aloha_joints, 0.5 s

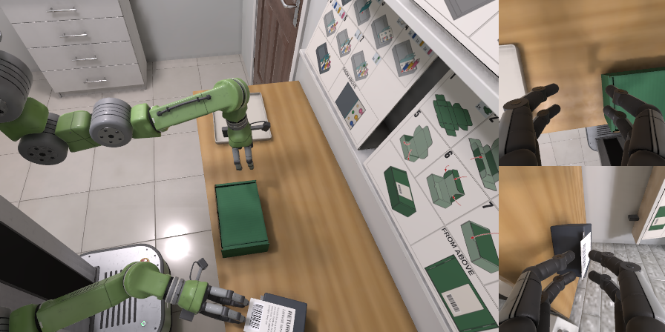R joints -13 -45 45 91 -56 -46 84, 520 -248 80, 89 -40 -23, 21 -9 97, 19, tips 18 -18 146, 18 18 147, -18 18 147, -18 -18 146. L joints 0 6 82 18 43 -120 121, 614 188 125, 17 -3 -99, -17 -99 0, 70, tips 18 43 147, 18 -43 147, -18 -43 147, -18 43 147. Torso joints 630. Base. Camera 489 -375 862, 14 57 -81, 98 -19 4
[-0.003, 0.110, 1.434, 0.318, 0.743, -2.089, 2.118, 0.55, 0.018, 0.043, 0.147, 0.018, -0.043, 0.147, -0.018, -0.043, 0.147, -0.018, 0.043, 0.147, -0.230, -0.790, 0.782, 1.596, -0.974, -0.810, 1.469, 0.15, 0.018, -0.018, 0.146, 0.018, 0.018, 0.147, -0.018, 0.018, 0.147, -0.018, -0.018, 0.146, 0.630, 0.000, 0.000, 0.000]

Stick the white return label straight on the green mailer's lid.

[-0.003, 0.109, 1.435, 0.319, 0.742, -2.089, 2.117, 0.55, 0.018, 0.043, 0.147, 0.018, -0.043, 0.147, -0.018, -0.042, 0.147, -0.018, 0.043, 0.147, -0.231, -0.780, 0.770, 1.587, -0.985, -0.809, 1.483, 0.16, 0.018, -0.018, 0.146, 0.018, 0.019, 0.147, -0.018, 0.018, 0.147, -0.018, -0.018, 0.146, 0.630, 0.000, 0.000, 0.000]
